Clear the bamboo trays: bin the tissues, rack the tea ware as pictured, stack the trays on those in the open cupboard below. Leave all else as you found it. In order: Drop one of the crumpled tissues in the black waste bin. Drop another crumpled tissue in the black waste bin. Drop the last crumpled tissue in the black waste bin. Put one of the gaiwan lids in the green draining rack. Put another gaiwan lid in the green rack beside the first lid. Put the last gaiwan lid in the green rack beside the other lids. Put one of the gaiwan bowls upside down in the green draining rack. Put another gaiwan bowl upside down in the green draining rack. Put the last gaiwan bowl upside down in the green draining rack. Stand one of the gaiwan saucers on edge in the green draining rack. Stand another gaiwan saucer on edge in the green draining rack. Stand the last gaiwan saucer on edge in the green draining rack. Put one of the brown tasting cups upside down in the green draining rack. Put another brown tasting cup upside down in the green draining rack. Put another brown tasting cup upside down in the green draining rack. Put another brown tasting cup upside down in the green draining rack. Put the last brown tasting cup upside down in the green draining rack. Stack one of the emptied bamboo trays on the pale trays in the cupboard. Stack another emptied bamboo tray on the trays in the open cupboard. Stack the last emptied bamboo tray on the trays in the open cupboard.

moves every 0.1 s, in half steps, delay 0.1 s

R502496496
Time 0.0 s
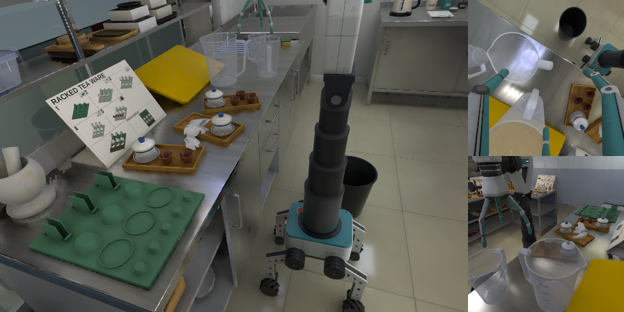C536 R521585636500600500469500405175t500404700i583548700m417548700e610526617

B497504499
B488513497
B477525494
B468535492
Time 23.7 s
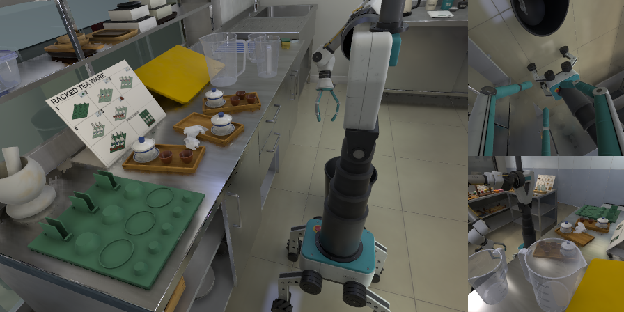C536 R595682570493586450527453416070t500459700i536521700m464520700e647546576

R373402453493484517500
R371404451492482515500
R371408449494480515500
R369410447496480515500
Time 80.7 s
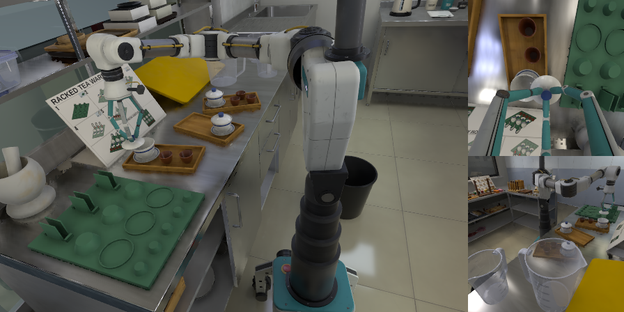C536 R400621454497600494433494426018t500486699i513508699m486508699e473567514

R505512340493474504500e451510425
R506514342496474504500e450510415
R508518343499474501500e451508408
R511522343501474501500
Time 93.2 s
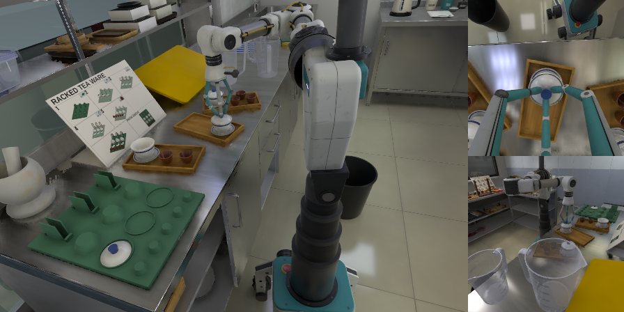C536 R473632509500600500420500440019t500484699i515508700m487508700e556559549

Ri490494496
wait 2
Rm509494496
R500494497
R500490497
R500486497i490493496m510494496
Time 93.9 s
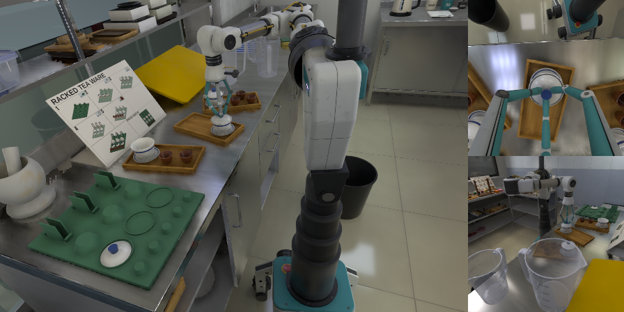C536 R473632509500600500420500440018t500485699i514508699m487508699e556559549

R503482497t500508497
R503480497i489492496m511494496
R503484497t500509497
Ri488492495m512493495
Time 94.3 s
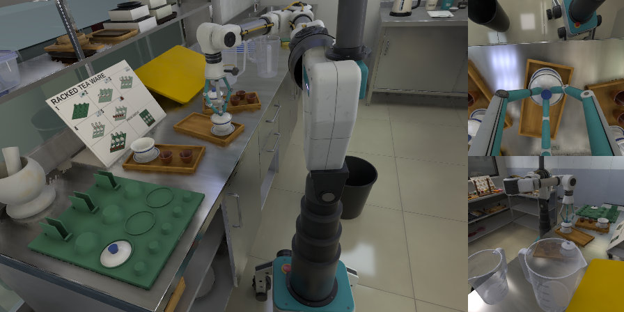C536 R473630509500600500420500440018t500485699i514508699m487508699e556558549

Rt500511497i486491495m513492495
hold
hold
R500500497499498499500t500510497
R500506497
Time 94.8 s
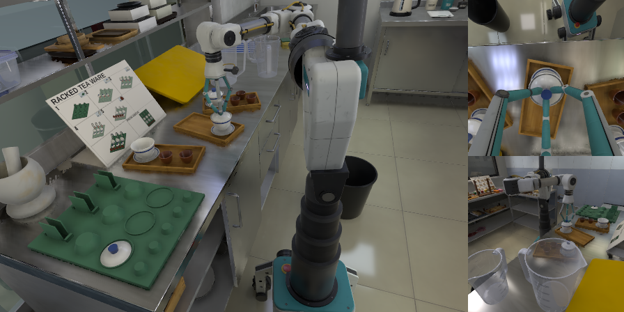C536 R473629509500600500420500440018t500485699i514508699m487508699e556558549

R502512496
R503512497
R503508497
R501504499t500508498i490493496m509494497
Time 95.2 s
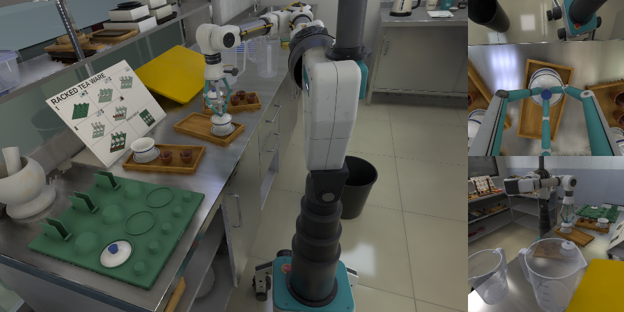C536 R473631509501600499421500439018t500485699i514508699m487508699e555559549

Rt500503499i497498499m503498499
Rt500499500i501500500m499500500
Rt500499500i501501500m499501500
Rt500498500i501501500m499501500
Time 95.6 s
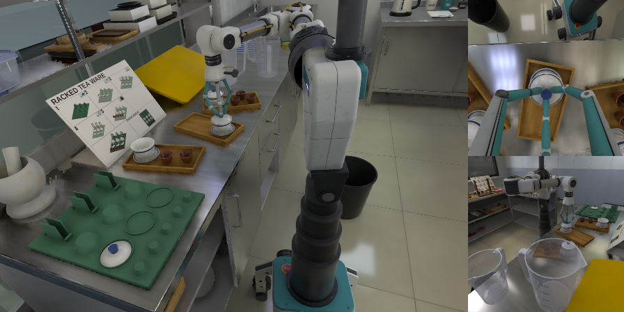C536 R473632509501600499421500439020t500484699i515509700m486508700e555559549

Rt500498500i502501500m498501500
Rt500495500i504502500m496502500
Ri503502500m496502500
Rm497502500
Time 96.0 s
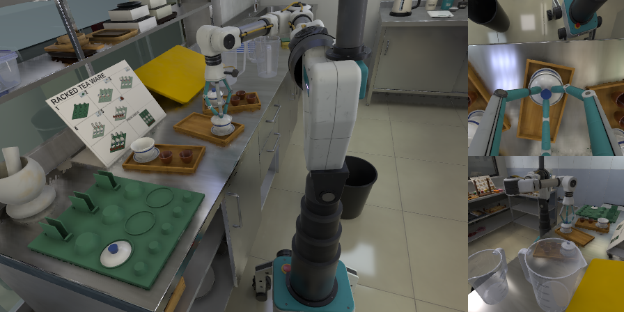C536 R473632509501600499421500439026t500481699i517510700m484509700e555559549

Rt500499500
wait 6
Rt500503500i497498500m503498500
Rt500508500i492495500m508495500
Rt500501500i497498499m503498499
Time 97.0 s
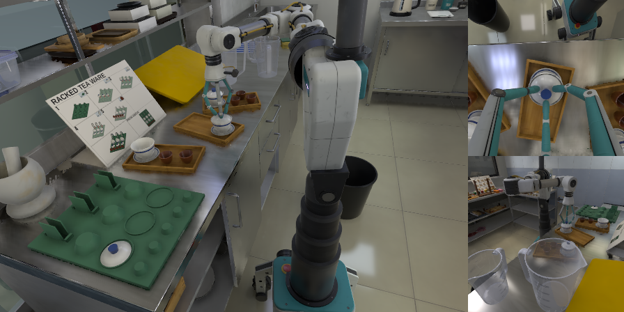C536 R473632509501600499421500439031t500478699i519511700m481511700e555559549

Rt500506498i492495497m508495497
Rt500510496i488493495m512493495
Rt500512496i486492495m514492495
Rt500510497
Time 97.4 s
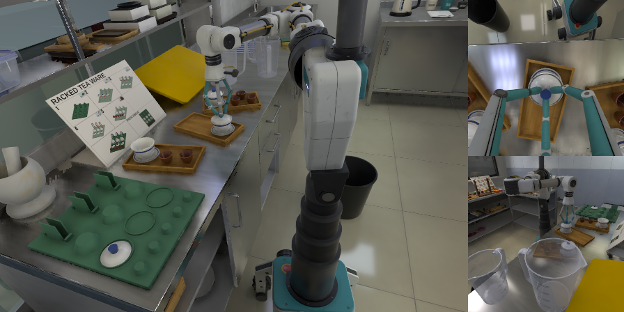C536 R473632509501600499421500439019t500483698i514508699m487507699e555559549

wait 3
R503494497
R503492497
R503486497
R500482497
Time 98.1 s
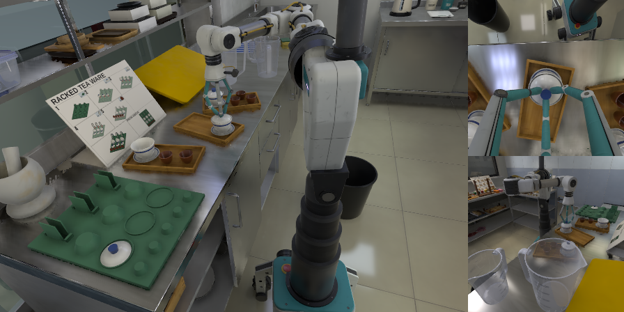C536 R473632509501600499421500439018t500484698i513508699m487507698e555559549

R500480497
R500484497
hold
hold
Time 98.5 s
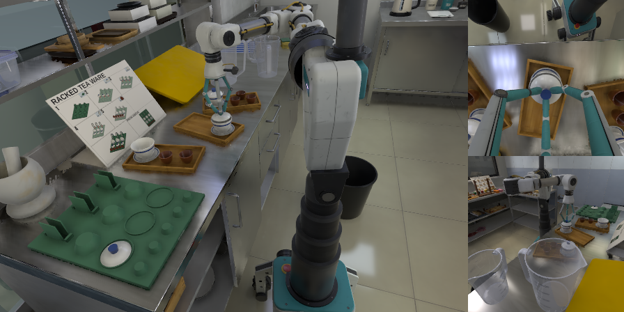C536 R473629509501600499421500439018t500484698i513508699m487507698e555558549

hold
R500476494
R497456486499500501500
R480446456494494503500
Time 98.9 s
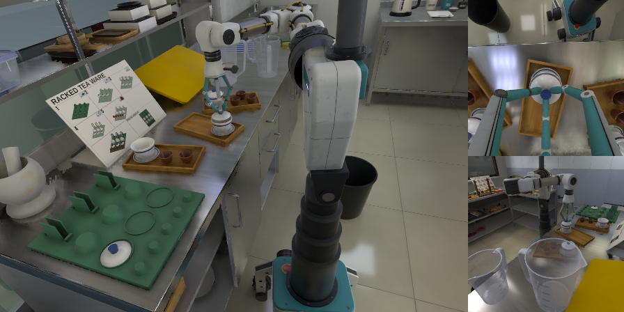C536 R473628509501600499421500439018t500484698i513508699m487507698e555558549

R461454421489486500500
R440472388483480500500e394524502
R429486368482476498500e371524493
R427496357482474498500e363522484
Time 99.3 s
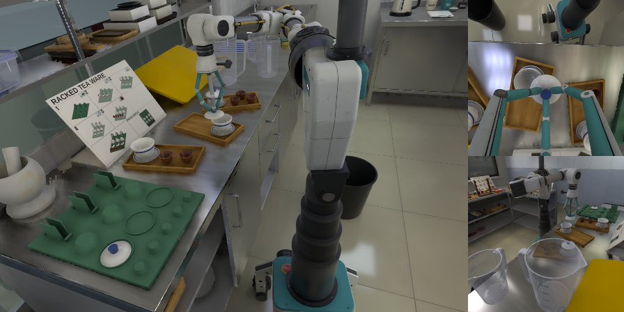C536 R466621496501600493426496433018t500484698i513508699m487507698e545561549

R427500354483474500500
R428504353486474500500t500509498i487492495m513494496
R428508353487474501500
R430510351490474501500e358528442
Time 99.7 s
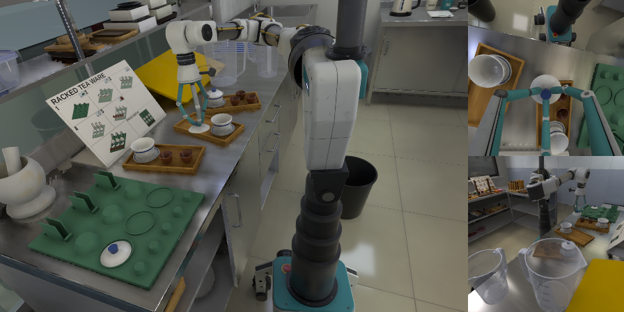C536 R454621471503599484436490423018t500484699i513508699m487507699e520565545

R430512351493474501500e360524429
R431514350497474503500
R433514349498474504500
R434518347503476506500
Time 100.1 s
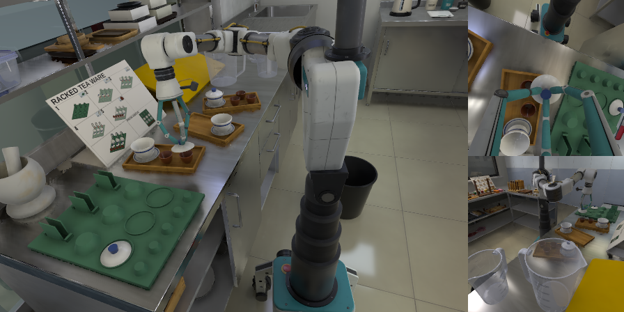C536 R442624447506598482449487415018t500484699i513508699m488508699e495569533

R437520347506476506500
R437522347508476506500
R440526347510476507500e397504363
R440528347513478510500
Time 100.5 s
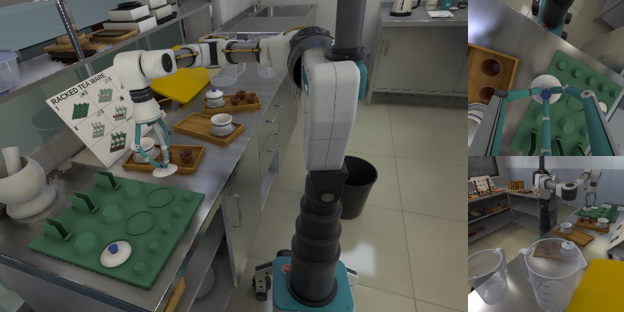C536 R430628422506599486462489408018t500484699i513508699m488508699e473573513

R441530349515478510500
R447528360517480512500
R455526377515482510500
R468520409511486509500
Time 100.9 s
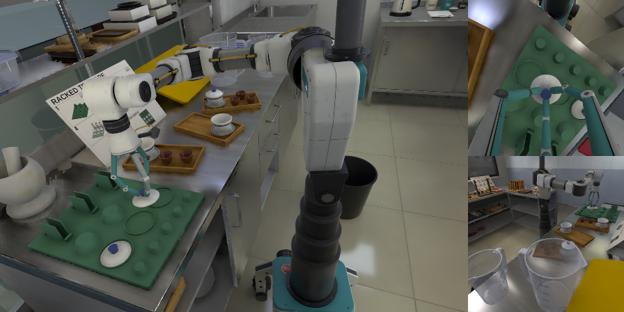C536 R420633398503600495474496403018t500484699i513508699m488508699e458572487

R480512439507490507500
R489504469
hold
hold
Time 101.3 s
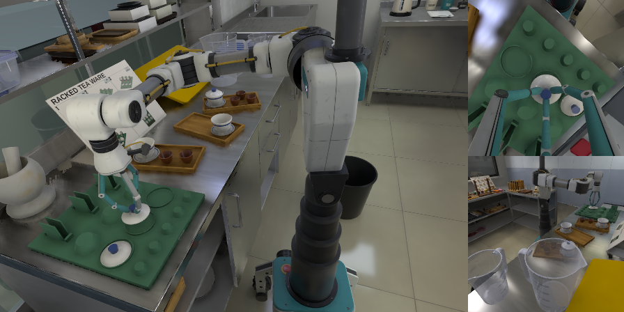C536 R416636388500600500480500402018t500484699i513508699m488508699e453572472

hold
hold
hold
R503516497
R506534497503500500500
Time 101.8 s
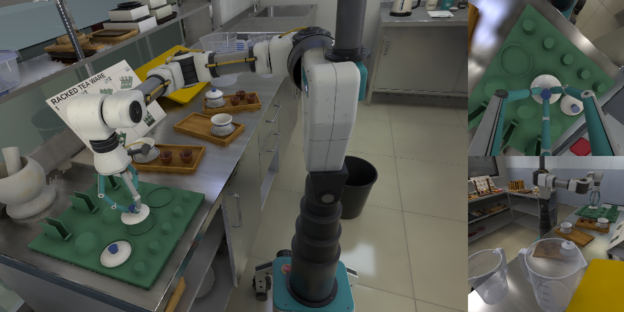C536 R416635388500600499480499402018t500484699i513508699m488508699e453572472

R506548497
R506546497
R504538496i486493495m513492495
R503526497
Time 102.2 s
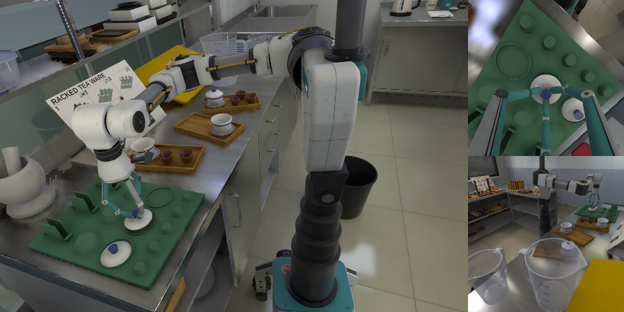C536 R417642388500600501480501402018t500484699i513508699m488508699e454576472

R503516497
Rt500507498i490494496m510495496
Rt500502499i497498499m503498499
R501502499t500499500i501500500m500501500
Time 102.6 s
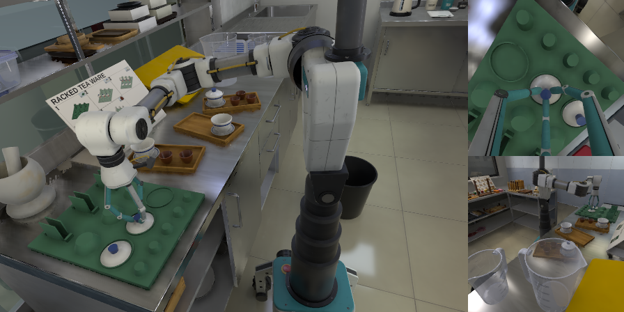C536 R417645388500600501480501402018t500484699i513508698m487507699e454578471

Rt500499500i501501500m499501500
Rt500498500i502501500m498501500
Rt500498500i502501500m498501500
Rt500494500i505503500m494503500
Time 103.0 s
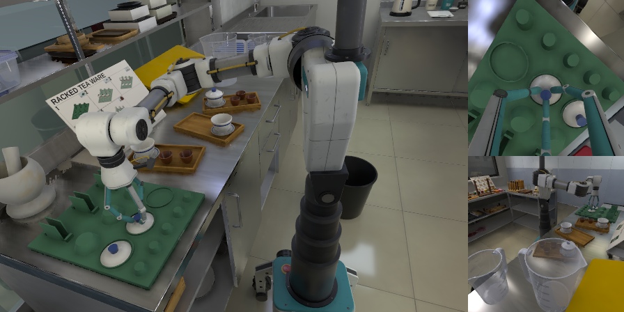C536 R417646388500600501480501402022t500482699i515509699m486508699e454578471

Rt500492501i508505501m492505501
Rm493504501
hold
Rm498501500
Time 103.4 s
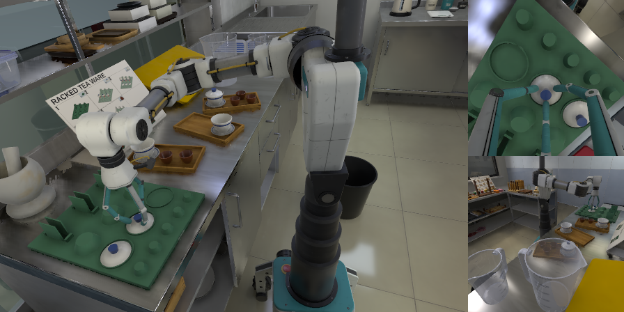C536 R417646388500600501480501402038t500474700i522513699m478513699e454578472

Rt500499500
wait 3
R501474499
R500450503e497470506
R501424521499500499500e499456523
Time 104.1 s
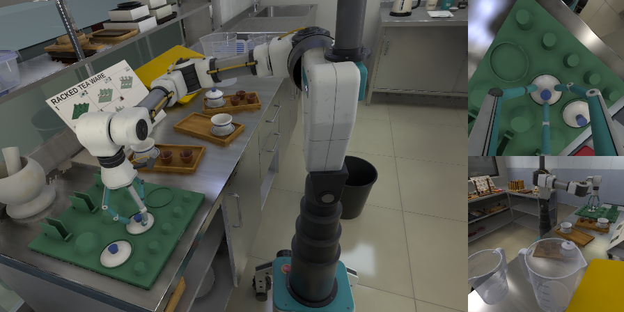C536 R417645388500600501480501402042t500473700i523514700m476514700e454578472

R502418548
R502432589499502499500
R501454626
R505476650499504499500
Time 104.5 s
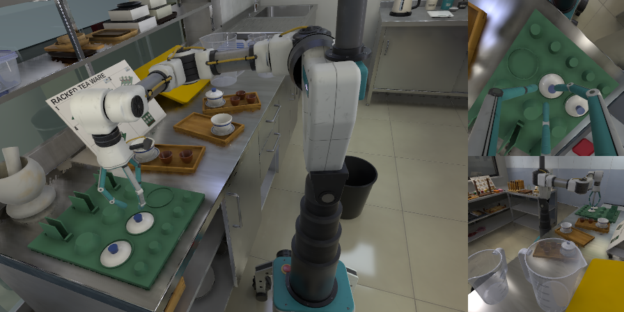C536 R417633395500600500480500402042t500473700i523514700m476514700e455571478

R506484657
R511488659500504500500
R512486657500504500500e572490622
R516486656
